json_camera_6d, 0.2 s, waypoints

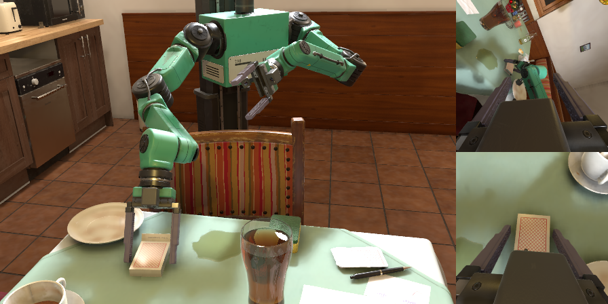R -155 210 879, -3 97 -22, -100 -1 9, 80. L 37 -128 1062, -47 52 -71, -39 -85 -36, 80. Camera 557, -3 -92 -40
{"right": {"position": [-0.155, 0.210, 0.879], "rotation": [-0.090, -0.224, -0.970, -0.996, -0.009, 0.094], "gripper": 0.080}, "left": {"position": [0.037, -0.128, 1.062], "rotation": [0.791, -0.103, -0.603, -0.387, -0.847, -0.364], "gripper": 0.080}}

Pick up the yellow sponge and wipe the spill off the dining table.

{"right": {"position": [-0.156, 0.193, 0.878], "rotation": [-0.090, -0.226, -0.970, -0.995, -0.012, 0.095], "gripper": 0.080}, "left": {"position": [0.037, -0.128, 1.062], "rotation": [0.791, -0.103, -0.603, -0.387, -0.848, -0.362], "gripper": 0.080}}
